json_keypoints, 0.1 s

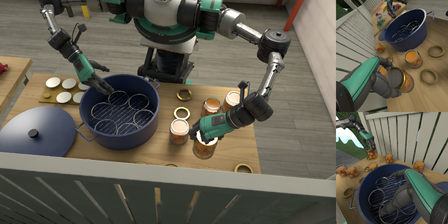R 473 -118 191, -32 58 -75, 87 49 0, 96, tips 15 -12 123, 24 105 125, 6 106 126, -10 40 66, -22 39 59. L 607 301 178, -1 0 -100, -21 98 0, 65, tips 15 -5 125, 24 -86 125, 6 -85 125, -10 -43 56, -22 -42 51. Base. Camera 1028 268 854, -57 -14 -81, -27 96 2
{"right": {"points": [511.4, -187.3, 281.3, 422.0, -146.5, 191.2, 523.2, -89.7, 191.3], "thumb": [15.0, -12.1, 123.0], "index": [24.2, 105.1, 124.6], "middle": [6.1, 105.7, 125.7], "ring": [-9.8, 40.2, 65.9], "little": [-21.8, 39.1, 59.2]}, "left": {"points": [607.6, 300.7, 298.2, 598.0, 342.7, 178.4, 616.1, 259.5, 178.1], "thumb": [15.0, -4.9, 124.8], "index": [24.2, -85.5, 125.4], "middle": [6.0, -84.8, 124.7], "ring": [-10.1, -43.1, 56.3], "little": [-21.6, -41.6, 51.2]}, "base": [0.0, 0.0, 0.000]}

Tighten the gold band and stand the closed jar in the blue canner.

{"right": {"points": [501.7, -183.8, 256.7, 403.8, -129.7, 184.3, 504.4, -72.1, 184.1], "thumb": [15.0, -12.3, 123.5], "index": [24.1, 105.0, 124.6], "middle": [6.0, 105.9, 125.7], "ring": [-9.8, 40.2, 66.0], "little": [-21.6, 39.1, 59.2]}, "left": {"points": [580.0, 254.7, 338.8, 560.1, 283.6, 218.7, 597.6, 224.2, 218.8], "thumb": [18.3, -54.0, 113.5], "index": [22.1, -61.2, 122.3], "middle": [5.1, -61.4, 118.7], "ring": [-10.3, -43.3, 55.8], "little": [-21.0, -40.8, 51.7]}, "base": [0.0, -0.1, 0.000]}
